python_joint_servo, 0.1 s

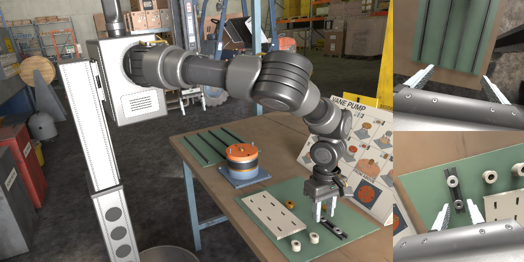R joints 85 68 -122 85 -53 1 24, 418 -580 26, 0 0 -100, -99 10 0, 40. L joints 96 50 -114 121 -59 0 63, 428 264 148, -2 -25 -97, -100 9 0, 110. Torso joints 843. Base. Camera -148 -1005 575, 39 85 -37, 89 -45 -11
right.servo_j([1.479, 1.194, -2.136, 1.485, -0.918, 0.018, 0.412])
right.gripper.move(0.040)
left.servo_j([1.681, 0.875, -1.984, 2.120, -1.027, -0.001, 1.106])
left.gripper.move(0.110)
torso.move(0.843)
base.move(0.000, 0.000, 0.000)

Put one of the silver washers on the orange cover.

right.servo_j([1.464, 1.187, -2.135, 1.479, -0.905, 0.016, 0.413])
